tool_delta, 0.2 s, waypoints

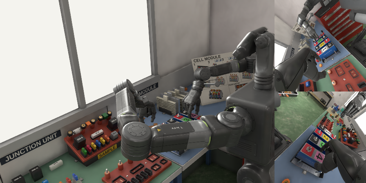R 235 775 1346, 1 100 -2, -71 0 -71, 25, tips 14 19 124, 15 75 125, 6 45 63, -10 43 56, -22 41 51. L -5 673 1137, 0 100 0, -71 0 -70, 24, tips 15 -19 124, 15 -74 126, 6 -43 74, -10 -40 66, -22 -39 59. Base. Camera 1724, -3 41 91, 100 8 0

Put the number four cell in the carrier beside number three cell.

R500501501500500500502t500499500i500504500r501499500l500500500 L501501500499500500501t500501500i500500500m500500500r500501499l500500500 B500500500
